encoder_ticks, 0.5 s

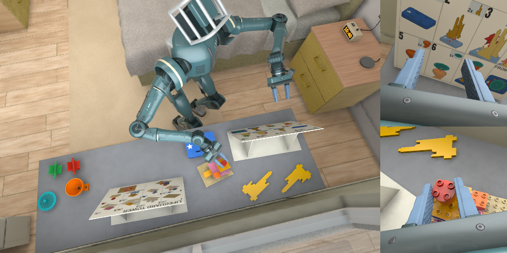R joints 39 72 -45 116 -141 47 46, 547 -331 138, 81 9 -57, 11 -99 0, 30. L joints 88 51 -78 115 -121 55 43, 553 114 259, 71 -41 -57, -50 -87 1, 55. Torso joints 295. Base. Camera 585 -601 1256, -26 25 -93, 73 69 -2
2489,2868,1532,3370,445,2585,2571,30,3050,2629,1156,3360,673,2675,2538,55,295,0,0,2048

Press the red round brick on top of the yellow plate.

2470,2863,1529,3364,421,2569,2583,18,3050,2629,1156,3360,673,2675,2538,55,295,0,0,2048
